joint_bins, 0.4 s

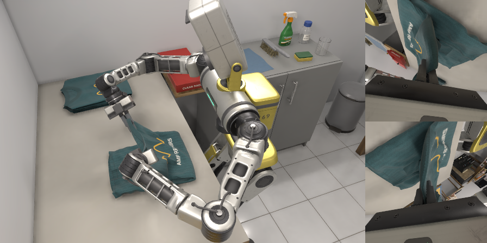R joints 74 40 -66 94 118 -88 -31, 409 -80 943, -34 58 -74, -92 -3 39, 5. L joints 81 52 -80 106 125 -70 -32, 381 89 934, -25 -66 -71, 93 4 -36, 3. Torso joints 336. Base. Camera 420 778 1748, -18 -71 -68, -97 25 -1

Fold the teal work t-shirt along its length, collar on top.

133 113 122 102 131 110 126 14 127 118 127 109 135 115 125 0 128 128 128 128
